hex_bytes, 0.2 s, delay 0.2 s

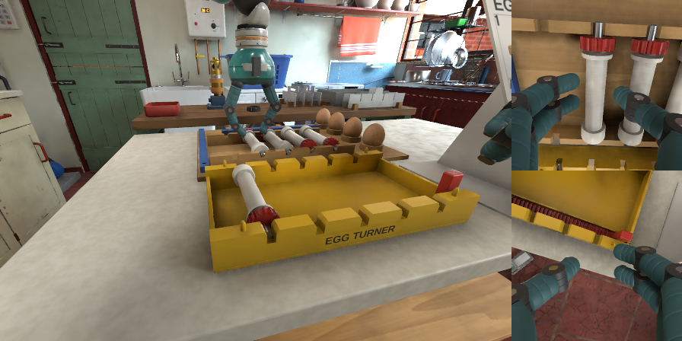R 214 49 173, -9 92 39, 81 -16 57, 32, tips 0 -25 145, 12 24 147, -12 24 146. L -7 109 455, 0 100 0, 97 0 24, 31, tips 0 25 146, 12 -24 147, -12 -24 147. Base. Head 22 25. Camera 171, 0 42 91, 100 0 0

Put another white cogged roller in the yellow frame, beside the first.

800800800800800800BEF8008008008008008008008008008087FF8337FE81A7FFC08800800800800800800800800800800800800800800
